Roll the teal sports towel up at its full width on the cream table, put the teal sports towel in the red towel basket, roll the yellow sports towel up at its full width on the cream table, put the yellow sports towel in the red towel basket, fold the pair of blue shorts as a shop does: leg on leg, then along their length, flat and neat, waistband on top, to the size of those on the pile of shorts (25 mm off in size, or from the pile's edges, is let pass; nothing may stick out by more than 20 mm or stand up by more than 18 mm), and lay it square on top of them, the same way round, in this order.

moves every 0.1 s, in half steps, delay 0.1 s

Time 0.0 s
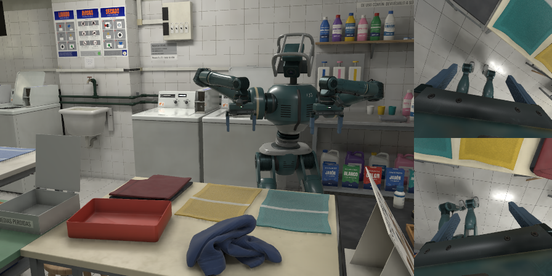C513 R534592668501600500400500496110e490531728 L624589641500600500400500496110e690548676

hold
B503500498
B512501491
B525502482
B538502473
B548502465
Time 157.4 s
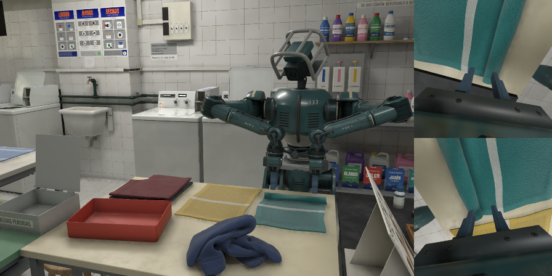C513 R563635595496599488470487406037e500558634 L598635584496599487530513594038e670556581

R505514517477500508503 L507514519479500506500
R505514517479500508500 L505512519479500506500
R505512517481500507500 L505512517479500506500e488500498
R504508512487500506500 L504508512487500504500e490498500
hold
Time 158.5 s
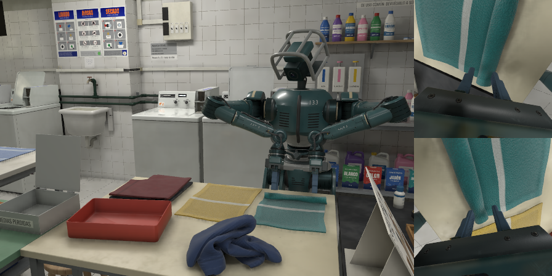C513 R564640600489594467471465411040e501558633 L600639589490594467529534589038e668556581

R507522519496500501500 L505522519494500501500
R504522513 L502520514
R501520506500500500500 L501518506502500500497
R500518502502500500500 L502518502
R500516500504500499488 L502516500504500499489
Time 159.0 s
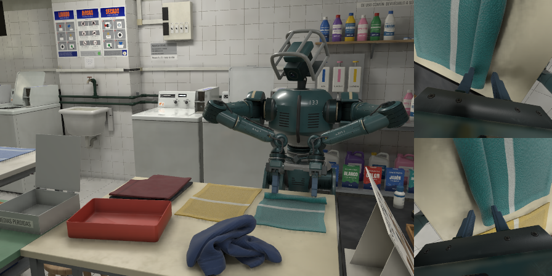C513 R566645605489593465471463411037e503563631 L601645593488593465528537589035e666561580

R497512496508500499500 L499514496506500497500
R497508492512500496482e496494503 L497510492510500496489
R497504492506500497500 L497506492
R497504494498500500491 L499502494500500500492
R499504496494500501500 L499502496494500503500
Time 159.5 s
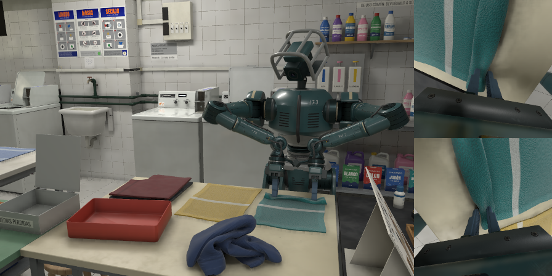C513 R565648603491595470471469410017e502563631 L600647592490595470529532590016e667562580

R500504498492500501500 L498502498492500503497
L500502498
L500502500498500500503
hold
L500502500500500500495
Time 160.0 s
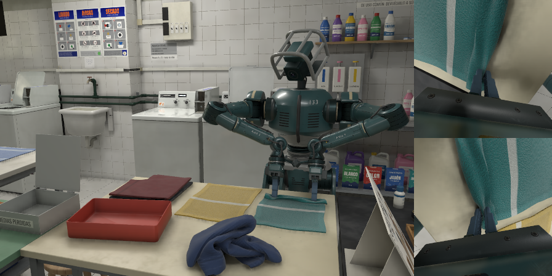C513 R565648603490593466471464411009e502564631 L600648592489593466528536589008e666562580

R500502500500500502500
hold
hold
R498504500
hold
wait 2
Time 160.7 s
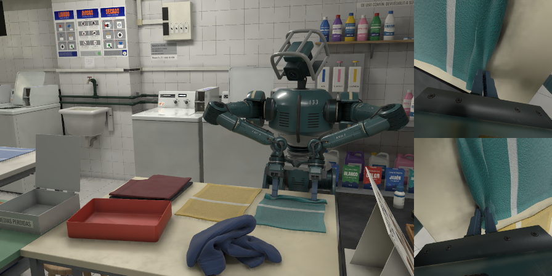C513 R565648603490593466471464411009e503564631 L600648592488593466528536589005e666563580

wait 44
R500498500508500499500 L502496500508500497500
R500494502515500495500 L502490502513500494500
R503492508515500495500 L504490510515500493500
R507494515512500496500 L507496517511500494500
R508496521510500496495 L508496521510500496500
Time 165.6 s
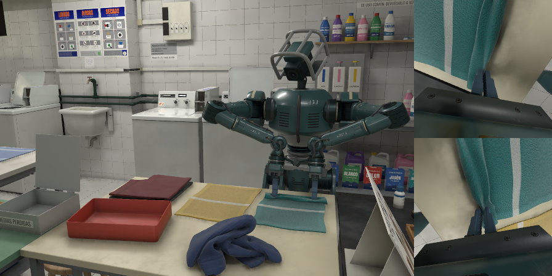C513 R565647604492596474471473408008e502562632 L601646593492596474530528591004e667561580

R508496521512500496500 L507496519512500496500
R504494510517500495500 L503494508517500495500
R499490496525500492500 L499490496525500492500e507486503
R496486490529500489500e493490507 L496488490531500491500
R496486490531500489500 L496488490531500491500
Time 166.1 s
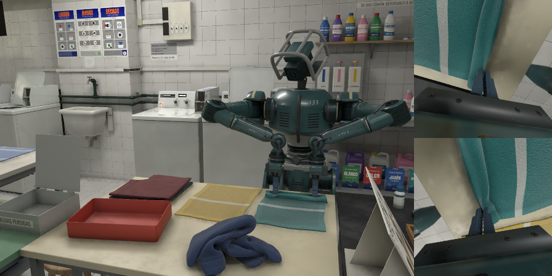C513 R566645606496599490470489405004e501562633 L602644595497599489531511594004e669559580

R498488488529500489500 L496490488529500491500
R498494488527500489500 L496494487527500491500
R496494487527500489500 L496496487527500491500
R495494485527500491500 L496496487527500491500
R495494485525500492500 L496494487525500492500
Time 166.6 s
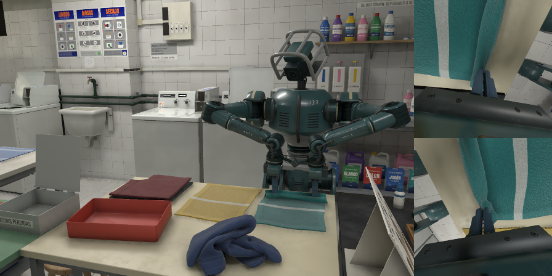C513 R565642603505599515470516406004e500563633 L601642592505599514531485594004e669561580

R496496487525498492500 L495494485525500492500
R493498485525500492500 L495498483525500492500
R493502483525500492500 L495504483523500492500
R493504481523500492500 L495506481523500492500
R493504481521500492500e524516484 L495504481523500492500
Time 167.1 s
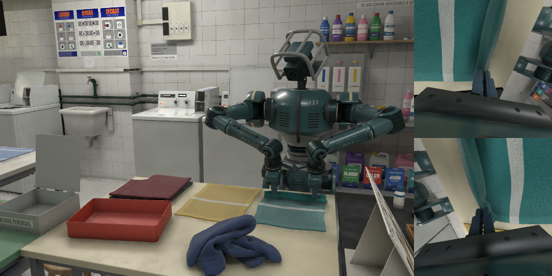C513 R564642599512592537472538412004e504569630 L599642588512593536529462588004e664566579

R495504481521500492500 L495502481523498492500
R495504481523500492500 L495504483521500492500
R493508483523500492500 L495508485523500492500
R493512485523500492500 L495512485523500494500
R493514485521500492500 L497514484523500492500
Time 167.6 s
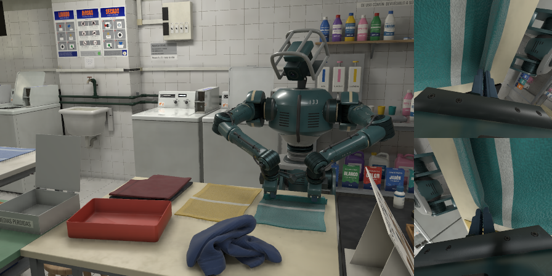C513 R562643594518582554475557422004e512574625 L598643583518582554525443578004e655572579

R496512487519500495500 L497514484521500492500
R497508492513500496500
L500504498
L500500500500500500500
hold
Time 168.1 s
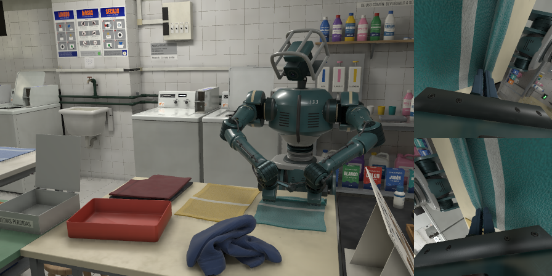C513 R562645592521574564478567429004e520581622 L597645581520575563523434571004e648579581

hold
hold
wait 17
L500500500500500500510
L499498496500500498505
L499496492500500498514
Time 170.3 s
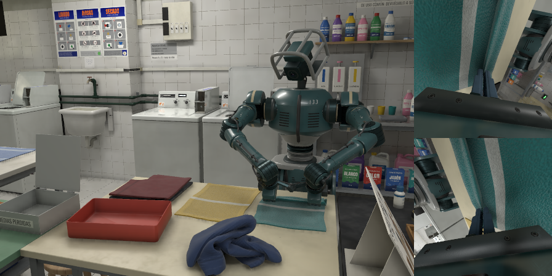C513 R562645592521574564478567429004e520581622 L597645580520575563523433571004e648579581

L496496488498500500500
L495496485494500503512e496488499
L493492483487500504500
L493488485483500505503
L495488485483500507500
